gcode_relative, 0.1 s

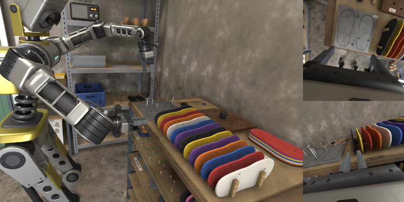R 480 -128 53, 100 6 -2, 6 -100 0, 20. L 550 68 241, 21 1 -98, 7 -100 0, 110. Base. Camera 249 -863 439, 31 88 -35, 95 -31 7

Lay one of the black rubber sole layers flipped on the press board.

T1 G91 G1 X5.9 Y-0.2 Z-0.3
